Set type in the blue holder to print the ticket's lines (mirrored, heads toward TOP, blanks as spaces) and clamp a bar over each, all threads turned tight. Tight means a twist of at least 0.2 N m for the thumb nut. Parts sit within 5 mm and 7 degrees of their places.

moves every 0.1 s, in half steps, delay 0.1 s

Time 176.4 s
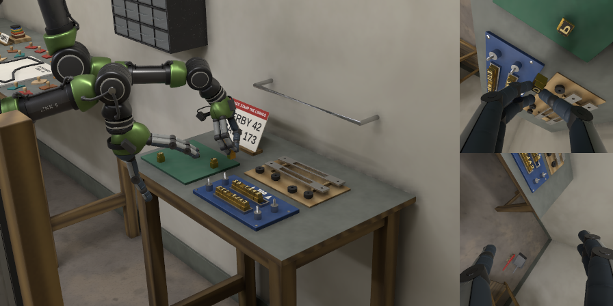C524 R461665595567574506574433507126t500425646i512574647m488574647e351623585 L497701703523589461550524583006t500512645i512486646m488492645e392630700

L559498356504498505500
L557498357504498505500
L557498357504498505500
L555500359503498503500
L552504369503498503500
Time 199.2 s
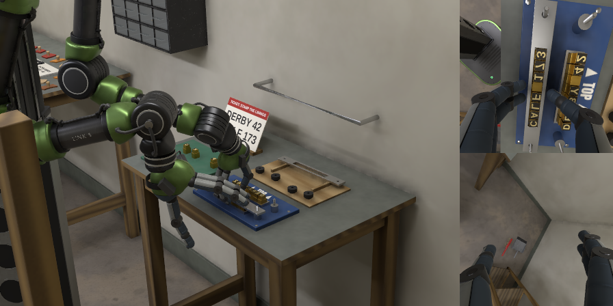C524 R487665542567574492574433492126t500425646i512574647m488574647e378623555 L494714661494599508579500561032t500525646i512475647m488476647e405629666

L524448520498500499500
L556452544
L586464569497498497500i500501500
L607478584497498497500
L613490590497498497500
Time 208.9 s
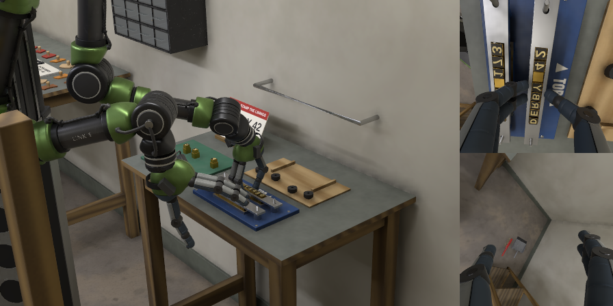C524 R487665543567574492574433492126t500425646i512574647m488574647e378623555 L505714670499600500579500561024t500521645i512480647m488480647e410630661

Lt500503500i500497500m500497500
Lt500503500i500497500m500497500
hold
Li500498500m500498500
hold
L498498501
L498496499
L498486499500498500500t500501500
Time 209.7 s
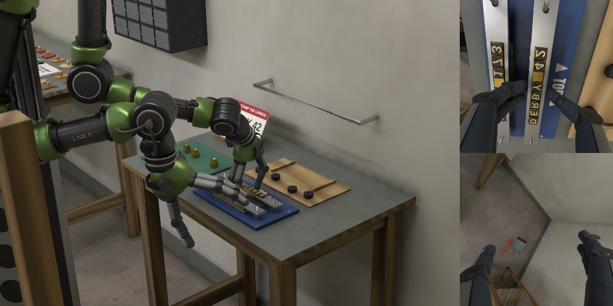C524 R487665542567574492574433492126t500425646i512574647m488574647e378623555 L505714670499600500579500561032t500525645i512476647m488476647e410630661

L498470499500494500500
L498458501500480500500
L498456501500456500500
L502458506500430500500
L504460513500404500500
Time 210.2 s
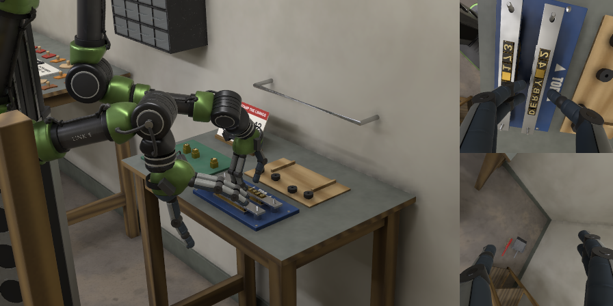C524 R487665542567574492574433492126t500425646i512574647m488574647e378623555 L505708670499600500570501571033t500526645i512476647m488476647e409630661

L507464523502386499500
L509470531502376501500
L510478535502372501500
L509482537501372502500
L509486537500372500500
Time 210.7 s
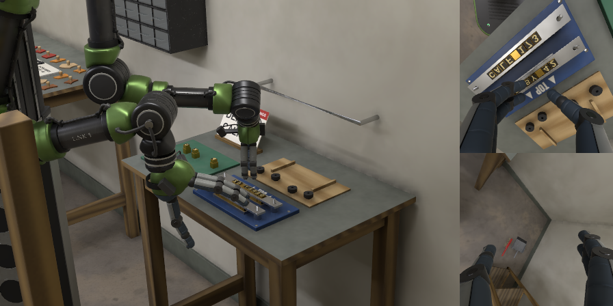C524 R487665542567574492574433492126t500425646i512574647m488574647e378623555 L506702675500600499500501600033t500526645i512476647m488476647e420631661

L509488537500372500500
L504490536499374490500
L500490537495378474500
L495492535493380462500
L495492533492380457500
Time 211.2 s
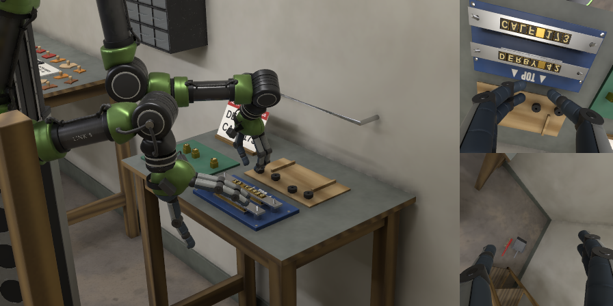C524 R487665543567574492574433492126t500425646i512574647m488574647e378623555 L508700682508600499425507566033t500526645i512476647m488476647e432631661

L496492530488380460500
L498494528486378467500
L501494527482376474500
L503496526478376481500
L506494527474374489500
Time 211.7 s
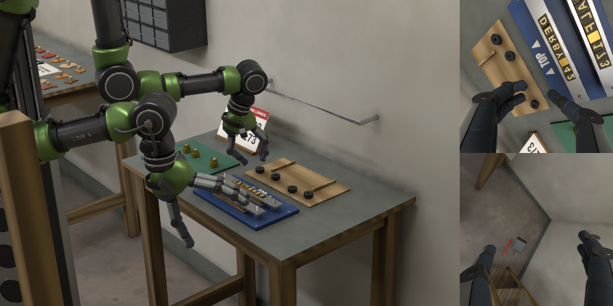C524 R487665542567574492574433492126t500425646i512574647m488574647e378623555 L508699687530595508405531490033t500526645i512476647m488476647e426632661

L508492527470376498500
L508492529469376507500
L511492532465378514500
L514492535465380525500
L518490541464382533500
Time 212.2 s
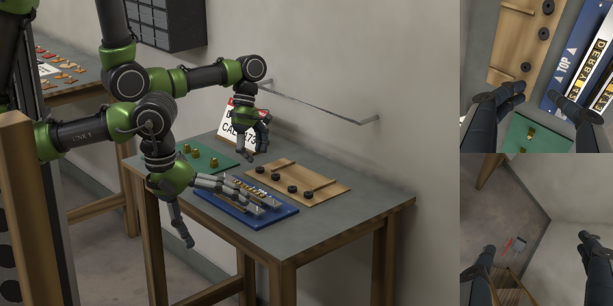C524 R487665542567574492574433492126t500425646i512574647m488574647e378623555 L511698694518598510453517413033t500526645i512476647m488476647e433631664

L516490541468382532500
L514490542475380522500
L510490541486376510500
L507490540495372504500
L505488540498374501500
